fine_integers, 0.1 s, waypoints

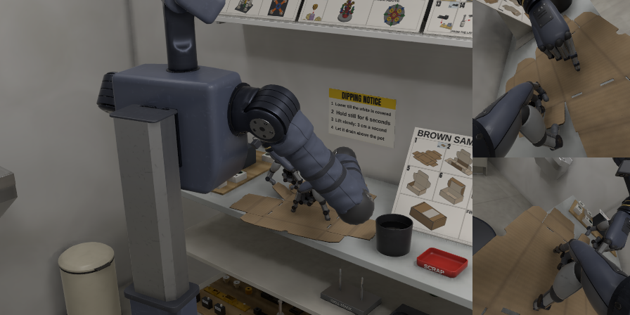R 474 -127 12, 1 0 -100, 5 100 0, 73, tips 16 -14 122, 15 105 124, 6 44 74, -10 40 66, -21 39 60. L 570 16 33, -2 16 -99, -16 97 16, 33, tips 16 -14 108, 16 -79 107, 6 -44 75, -10 -40 66, -22 -39 60. Base. Camera -1136 -871 878, 79 49 -36, 51 -86 -4
47373,-12722,1224,785,31350,41,7345,1564,-1391,12195,1503,10522,12384,624,4388,7449,-1010,3979,6620,-2103,3892,5970,57008,1569,3305,2467,-31116,-2544,3260,1595,-1355,10777,1605,-7857,10747,622,-4373,7453,-1005,-3994,6600,-2156,-3871,5990,0,0,0

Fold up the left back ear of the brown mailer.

47371,-12932,20,712,31379,-67,5769,1300,-662,12368,1594,10536,12440,623,4386,7439,-1020,3984,6586,-2133,3875,6022,57072,714,4306,2441,-30959,-3478,2949,1588,-1663,10614,1609,-7862,10742,623,-4355,7473,-1011,-4040,6592,-2130,-3874,6004,-34,0,-11
